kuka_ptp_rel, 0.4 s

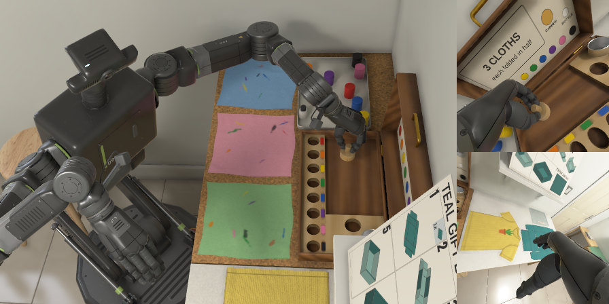R joints 135 56 -81 104 -89 98 -131, 476 -256 362, 0 0 -100, 100 0 0, 96, tips 15 -12 123, 21 106 124, 4 106 125, -13 107 122, -28 104 102. L joints 88 69 -68 99 57 -79 55, 568 427 115, -1 0 -100, -90 -43 1, 9, tips 15 -34 124, 24 -59 126, 6 -56 125, -10 -42 56, -22 -41 51. Torso joints 171. Base. Camera 1087 -566 1433, -46 45 -77, 77 63 -8

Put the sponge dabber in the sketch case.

R: PTP_REL {A1 0.21, A2 -0.02, A3 0.11, A4 -0.03, A5 0.10, A6 0.18, A7 0.01}
L: PTP_REL {A1 3.19, A2 -13.66, A3 -2.43, A4 -8.40, A5 -3.23, A6 -1.66, A7 1.72}
L: GRIP(0.0)
SET_torso({t1 -0.9})
